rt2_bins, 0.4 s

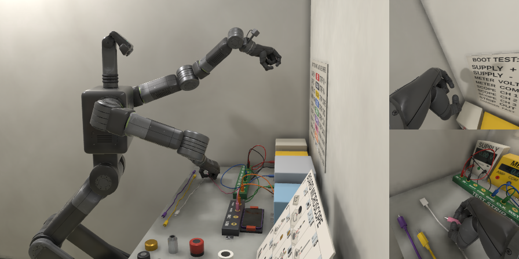R 417 113 757, -10 42 -90, 98 18 -3, 0, tips 18 36 105, 19 57 107, 7 43 65, -10 41 58, -21 40 53. L 725 59 1257, 42 -15 -90, -82 -49 -30, 9, tips 17 -30 107, 18 -64 108, 7 -44 74, -10 -40 66, -21 -39 59. Base. Camera 280 -1491 1339, 5 98 -21, 100 -6 -5

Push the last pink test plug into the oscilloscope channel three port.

0 135 109 170 130 128 98 255 126 121 132 126 133 133 128 129 126 127 129 127 128 128 127 128 128 128 128 128 128 232 128 128 128 128 128 128 128 128 128 128 128 128 128 128 128 128 128 128
